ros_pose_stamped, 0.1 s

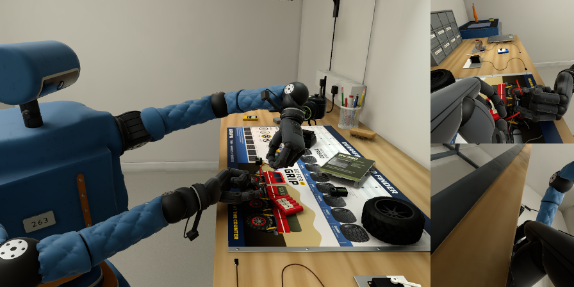R 500 377 947, 79 61 -2, -61 78 14, 10, tips 12 28 123, 25 65 125, 6 45 63, -14 42 57. L 486 452 981, -29 -41 -87, -88 47 7, 0, tips 17 -36 108, 25 -54 109, 6 -45 64, -14 -42 56. Camera 907 -133 1333, -69 63 -37, 68 73 -3
right_pose: {position: {x: 0.5001, y: 0.3775, z: 0.9471}, orientation: {x: -0.184, y: 0.688, z: 0.273, w: 0.646}}
right_gripper: {position: 0.0101}
right_thumb: {thumb_x: 0.0122, thumb_y: 0.0284, thumb_z: 0.1229}
right_index: {index_x: 0.0252, index_y: 0.0652, index_z: 0.1246}
right_middle: {middle_x: 0.0056, middle_y: 0.0448, middle_z: 0.0631}
right_ring: {ring_x: -0.0135, ring_y: 0.0425, ring_z: 0.0568}
left_pose: {position: {x: 0.4856, y: 0.4520, z: 0.9805}, orientation: {x: 0.504, y: -0.824, z: 0.102, w: 0.237}}
left_gripper: {position: 0.0000}
left_thumb: {thumb_x: 0.0171, thumb_y: -0.0359, thumb_z: 0.1079}
left_index: {index_x: 0.0245, index_y: -0.0537, index_z: 0.1091}
left_middle: {middle_x: 0.0056, middle_y: -0.0448, middle_z: 0.0637}
left_ring: {ring_x: -0.0135, ring_y: -0.0425, ring_z: 0.0561}

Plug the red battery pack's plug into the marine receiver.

right_pose: {position: {x: 0.4951, y: 0.3794, z: 0.9511}, orientation: {x: -0.176, y: 0.705, z: 0.304, w: 0.616}}
right_gripper: {position: 0.0000}
right_thumb: {thumb_x: 0.0188, thumb_y: 0.0528, thumb_z: 0.1147}
right_index: {index_x: 0.0233, index_y: 0.0404, index_z: 0.1146}
right_middle: {middle_x: 0.0056, middle_y: 0.0448, middle_z: 0.0630}
right_ring: {ring_x: -0.0133, ring_y: 0.0417, ring_z: 0.0575}
left_pose: {position: {x: 0.4881, y: 0.4495, z: 0.9829}, orientation: {x: 0.517, y: -0.803, z: 0.101, w: 0.279}}
left_thumb: {thumb_x: 0.0183, thumb_y: -0.0436, thumb_z: 0.1043}
left_index: {index_x: 0.0235, index_y: -0.0463, index_z: 0.1046}
left_ring: {ring_x: -0.0134, ring_y: -0.0425, ring_z: 0.0560}
